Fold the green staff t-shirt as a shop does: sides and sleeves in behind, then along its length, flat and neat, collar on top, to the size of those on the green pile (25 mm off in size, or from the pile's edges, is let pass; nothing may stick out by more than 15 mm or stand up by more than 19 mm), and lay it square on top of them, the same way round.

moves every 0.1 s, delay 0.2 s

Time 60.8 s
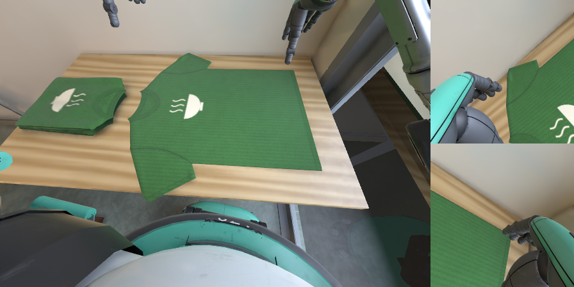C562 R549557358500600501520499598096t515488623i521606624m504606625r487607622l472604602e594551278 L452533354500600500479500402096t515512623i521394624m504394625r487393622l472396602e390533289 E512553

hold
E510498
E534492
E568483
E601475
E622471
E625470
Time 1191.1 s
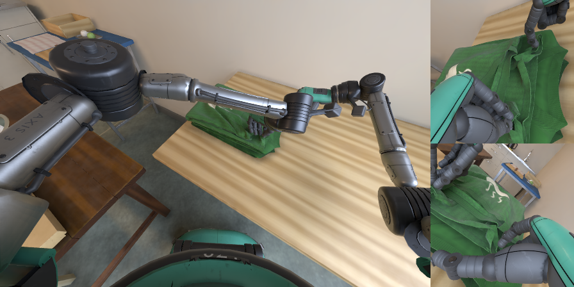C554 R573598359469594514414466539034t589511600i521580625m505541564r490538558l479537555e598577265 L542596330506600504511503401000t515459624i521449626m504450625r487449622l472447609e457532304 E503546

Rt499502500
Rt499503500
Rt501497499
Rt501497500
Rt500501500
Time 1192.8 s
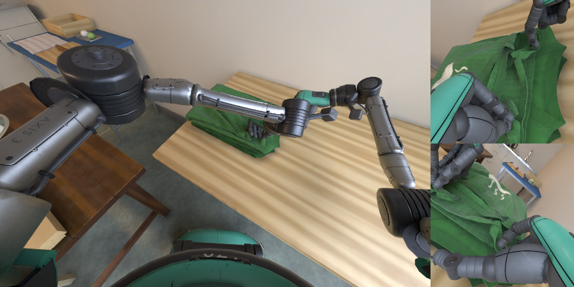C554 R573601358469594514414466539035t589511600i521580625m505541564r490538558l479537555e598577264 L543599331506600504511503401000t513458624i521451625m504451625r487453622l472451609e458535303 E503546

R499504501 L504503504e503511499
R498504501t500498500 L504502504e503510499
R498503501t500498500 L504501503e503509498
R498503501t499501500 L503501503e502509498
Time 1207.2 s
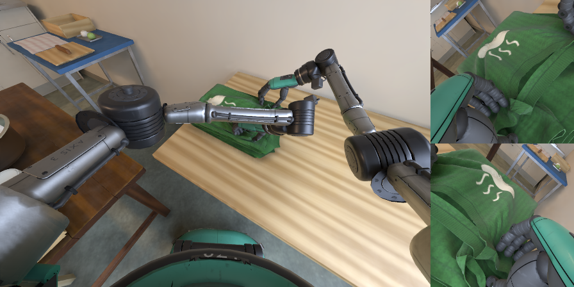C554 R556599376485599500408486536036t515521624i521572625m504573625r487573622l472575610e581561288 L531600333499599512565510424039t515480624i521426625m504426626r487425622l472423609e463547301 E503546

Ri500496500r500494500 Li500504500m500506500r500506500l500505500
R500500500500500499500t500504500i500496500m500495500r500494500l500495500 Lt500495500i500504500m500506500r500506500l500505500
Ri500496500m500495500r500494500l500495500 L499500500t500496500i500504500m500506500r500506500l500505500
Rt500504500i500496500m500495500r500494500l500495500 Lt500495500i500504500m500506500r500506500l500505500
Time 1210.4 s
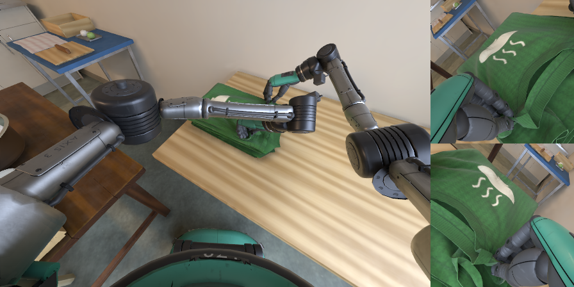C554 R557597376487599499407488535000t514539626i521551626m503550627r487547621l472549610e581559289 L531597332500599511562509422000t516459626i522445627m503451627r488453621l472451609e462545301 E503546

R506493498501498501500 L504493495500503500500
R506494498 L505493495500503500500
R507493499500498500500 L505493495500503500500
R507494498500498500500 L505494495
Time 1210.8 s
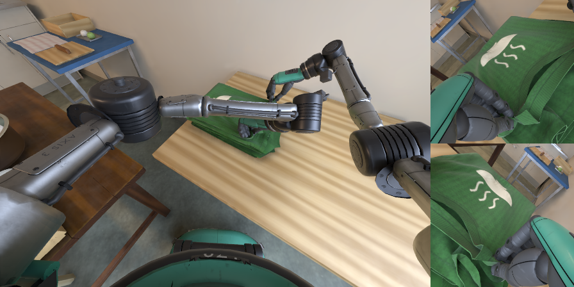C554 R559594375485599500406486533000t514539626i521551626m503550627r487547621l472549610e583558289 L532594330500599511559509420000t516459626i522445627m503451627r488453621l472451609e462544302 E503546

R507494498500498500500 L506495495500502500500
R507495498 L506495495500503500500
R507495498500498500500 L506496495500503500500
R507497497 L506496495500502500500
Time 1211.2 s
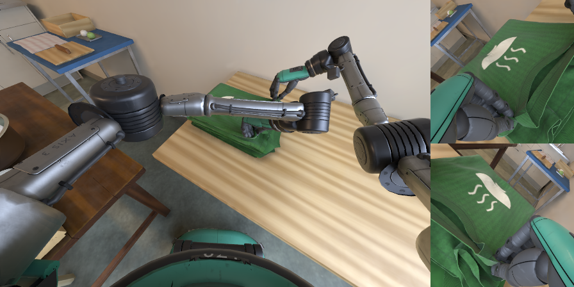C554 R562591375486599500406486530000t514539626i521551626m503550627r487547621l472549610e583556289 L535592329501599511556509418000t516459626i522445627m503451627r488453621l472451609e463543301 E503546

R507497498 L505497496500502500500
R506498498500499500500 L504498497
L502499498
hold
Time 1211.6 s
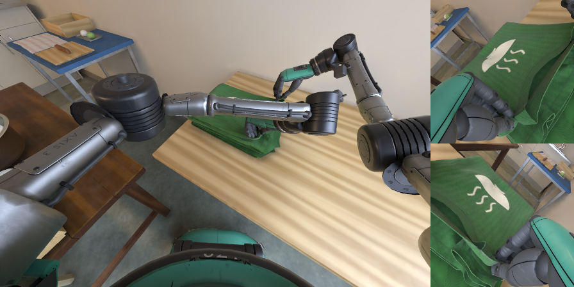C554 R565590374486599499405486529000t514539626i521551626m503550627r487547621l472549610e584555289 L537591327501599511554509416000t516459626i522445627m503451627r488453621l472451609e464542301 E503546

R500499500
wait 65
R502500499 L502500499500501500500
R503500498500499500500 L504500498
R505500498 L505500497500501500500
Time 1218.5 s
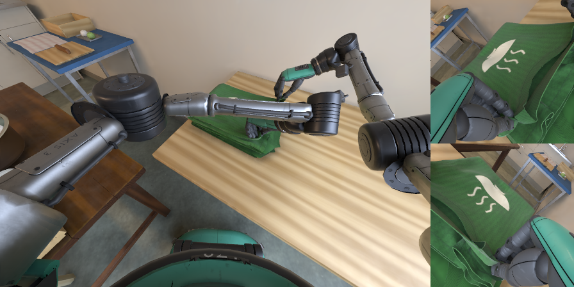C554 R565590374486599499405486528000t514539626i521551626m503550627r487547621l472549610e584554289 L537591327501599511553509416000t516459626i522445627m503451627r488453621l472451609e465542301 E503546

R506500498 L505500497500501500500
R506501498500499500500 L505501498500502500500
R506502497 L506502498500502500500
R506502497500499500500 L506503497500502500500
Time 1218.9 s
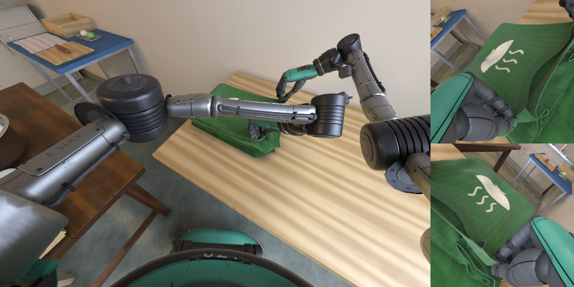C554 R567591373486599499405486527000t514539626i521551626m503550627r487547621l472549610e585554289 L539591326501599511552509415000t516459626i522445627m503451627r488453621l472451609e466542301 E503546

R506503498500499500500 L506503497
R505503498500498500500 L505503498500502500500
R504504498 L504503498
R504505499500499500500 L504504498500502500500
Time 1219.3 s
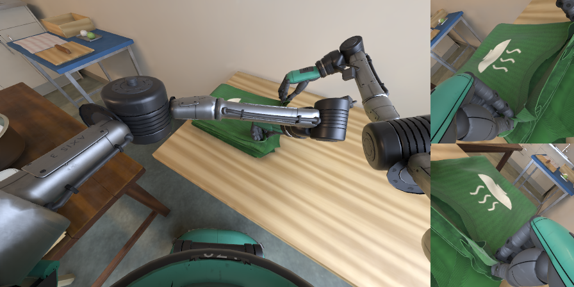C554 R570592372485599498404486525000t514539626i521551626m503550627r487547621l472549610e585553289 L542592325501599511550509414000t516459626i522445627m503451627r488453621l472451609e468543300 E503546

R504505499 L504505498
R503505499 L504506499e502499499
R503506499500499500500 L503506499500501499500
R503507499 L503506499
